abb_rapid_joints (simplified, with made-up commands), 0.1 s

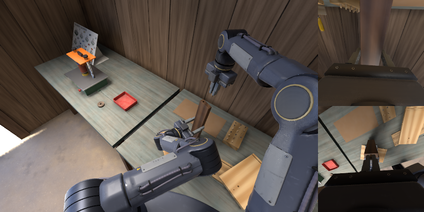R joints -25 41 -14 63 -11 82 63, 559 -118 388, 0 0 -100, -73 -68 0, 6. L joints -54 104 -53 100 3 -95 -139, 540 -96 164, 65 -76 1, 76 65 0, 60. Torso joints 590. Base. Head 12 49. Camera 49 15 840, 64 14 -76, 21 -98 0
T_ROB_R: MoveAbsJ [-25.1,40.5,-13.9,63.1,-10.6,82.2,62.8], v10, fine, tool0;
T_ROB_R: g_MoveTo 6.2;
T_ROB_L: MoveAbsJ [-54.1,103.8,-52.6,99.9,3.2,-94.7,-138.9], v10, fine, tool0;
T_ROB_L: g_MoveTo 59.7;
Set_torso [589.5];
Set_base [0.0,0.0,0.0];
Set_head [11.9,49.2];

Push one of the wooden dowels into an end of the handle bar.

T_ROB_R: MoveAbsJ [-26.9,41.9,-13.5,63.0,-10.2,81.5,65.2], v200, fine, tool0;
T_ROB_R: g_MoveTo 0.4;
T_ROB_L: MoveAbsJ [-54.1,103.9,-52.6,99.8,3.0,-94.5,-138.9], v20, fine, tool0;
T_ROB_L: g_MoveTo 49.8;
Set_base [0.2,0.1,0.0];
